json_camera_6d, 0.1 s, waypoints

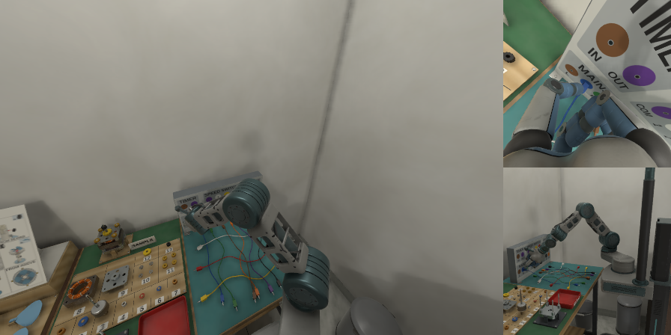R -273 264 850, -31 30 90, 90 -23 38, 21, tips 0 -22 158, -22 0 94, 0 18 157, 18 0 123. Base. Camera 760, 0 -86 -51
{"arm": {"position": [-0.273, 0.264, 0.850], "rotation": [-0.320, -0.926, 0.202, 0.895, -0.226, 0.384], "gripper": 0.021, "thumb": [0.000, -0.022, 0.158], "index": [-0.022, 0.000, 0.094], "middle": [0.000, 0.018, 0.157], "ring": [0.018, 0.000, 0.123]}, "base": [0.000, 0.000, 0.000]}

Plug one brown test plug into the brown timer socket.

{"arm": {"position": [-0.212, 0.263, 0.830], "rotation": [-0.383, -0.882, 0.277, 0.873, -0.246, 0.422], "gripper": 0.022, "thumb": [0.000, -0.022, 0.158], "index": [-0.024, 0.000, 0.098], "middle": [0.000, 0.018, 0.157], "ring": [0.025, 0.000, 0.111]}, "base": [0.000, 0.000, 0.000]}
